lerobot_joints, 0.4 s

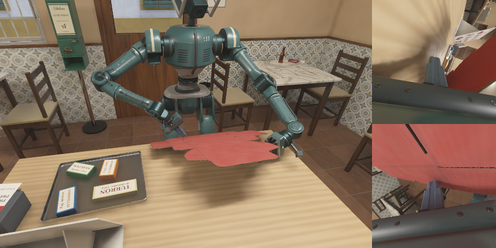R joints 52 56 -89 114 84 -41 45, 340 -101 848, -2 62 -79, 4 -79 -62, 0. L joints 57 22 -56 28 131 -65 -10, 647 158 902, 30 -88 -37, 12 -35 93, 0. Torso joints 455. Base. Camera 1209 -271 1474, -83 17 -54, 20 98 1
{"right_j1.pos": 52.4, "right_j2.pos": 55.6, "right_j3.pos": -88.7, "right_j4.pos": 113.7, "right_j5.pos": 84.5, "right_j6.pos": -40.9, "right_j7.pos": 44.9, "right_grip.pos": 0, "left_j1.pos": 56.9, "left_j2.pos": 22.4, "left_j3.pos": -55.6, "left_j4.pos": 28.4, "left_j5.pos": 131.5, "left_j6.pos": -65.0, "left_j7.pos": -9.9, "left_grip.pos": 0, "t1.pos": 455.1, "forward.pos": 0.0, "left.pos": 0.0, "turn_left.pos": 0.0}

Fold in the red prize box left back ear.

{"right_j1.pos": 56.1, "right_j2.pos": 56.8, "right_j3.pos": -85.9, "right_j4.pos": 118.4, "right_j5.pos": 84.1, "right_j6.pos": -44.2, "right_j7.pos": 49.2, "right_grip.pos": 0, "left_j1.pos": 57.8, "left_j2.pos": 20.5, "left_j3.pos": -55.9, "left_j4.pos": 26.5, "left_j5.pos": 130.7, "left_j6.pos": -64.8, "left_j7.pos": -9.8, "left_grip.pos": 0, "t1.pos": 455.0, "forward.pos": -0.2, "left.pos": 0.0, "turn_left.pos": 0.0}
